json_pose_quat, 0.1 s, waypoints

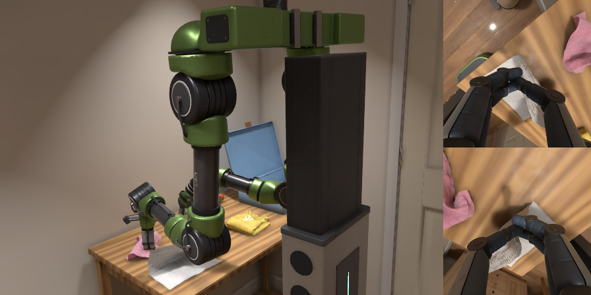R 519 -84 119, 5 0 -100, -74 -67 -4, 0, tips 0 0 139, 12 1 143, -12 6 144. L 512 119 119, 5 0 -100, 74 -67 4, 0, tips 0 -2 139, 12 -1 143, -12 -1 143. Base. Camera -572 842 782, 68 -70 -24, -73 -69 -5
{"right": {"position": [0.519, -0.084, 0.119], "rotation": [0.012, -0.913, 0.407, -0.023], "gripper": 0.000, "thumb": [0.000, 0.000, 0.139], "index": [0.012, 0.001, 0.143], "middle": [-0.012, 0.006, 0.144]}, "left": {"position": [0.512, 0.119, 0.119], "rotation": [0.012, 0.914, 0.404, 0.023], "gripper": 0.000, "thumb": [0.000, -0.002, 0.139], "index": [0.012, -0.001, 0.143], "middle": [-0.012, -0.001, 0.143]}, "base": [0.000, 0.000, 0.000]}

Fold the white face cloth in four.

{"right": {"position": [0.494, -0.085, 0.114], "rotation": [0.012, -0.912, 0.410, -0.023], "thumb": [0.000, 0.019, 0.126], "index": [0.012, -0.015, 0.133], "middle": [-0.012, -0.016, 0.132]}, "left": {"position": [0.493, 0.119, 0.114], "rotation": [0.010, 0.913, 0.408, 0.027], "thumb": [0.000, -0.021, 0.126], "index": [0.012, 0.017, 0.133], "middle": [-0.012, 0.017, 0.133]}}
